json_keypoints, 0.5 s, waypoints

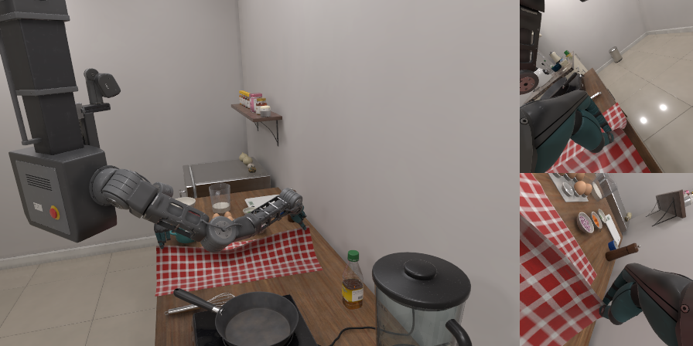R 685 -528 118, 34 -36 -87, 72 69 -1, 0, tips 15 41 123, 16 55 124, 6 46 62, -10 44 56. L 271 -98 122, -2 -2 -100, 72 69 -3, 0, tips 16 -40 123, 17 -54 124, 7 -45 63, -10 -43 56. Base. Camera -614 -1200 827, 79 54 -30, 55 -83 -5
{"right": {"points": [644.6, -485.2, 222.6, 677.8, -535.1, 118.2, 692.2, -521.3, 118.1], "thumb": [15.3, 41.0, 123.0], "index": [16.2, 55.2, 124.4], "middle": [6.4, 45.6, 62.1], "ring": [-10.0, 43.7, 55.7]}, "left": {"points": [273.7, -96.0, 242.0, 278.5, -91.3, 121.7, 264.1, -105.1, 122.3], "thumb": [15.5, -40.3, 122.8], "index": [16.7, -53.7, 123.9], "middle": [6.7, -44.9, 62.8], "ring": [-10.1, -42.7, 56.2]}, "base": [0.0, 0.0, 0.000]}

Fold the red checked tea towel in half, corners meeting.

{"right": {"points": [685.2, -446.8, 327.1, 718.3, -496.5, 222.5, 732.7, -482.7, 222.4], "thumb": [16.4, 54.0, 118.0], "index": [18.2, 41.3, 118.5], "middle": [6.4, 45.7, 62.1], "ring": [-10.0, 43.7, 55.8]}, "left": {"points": [314.6, -57.8, 344.8, 319.2, -52.8, 224.5, 304.7, -66.6, 225.1], "thumb": [19.5, -71.1, 106.7], "index": [22.6, -24.6, 106.8], "middle": [6.7, -45.0, 63.1], "ring": [-10.1, -42.0, 56.1]}}
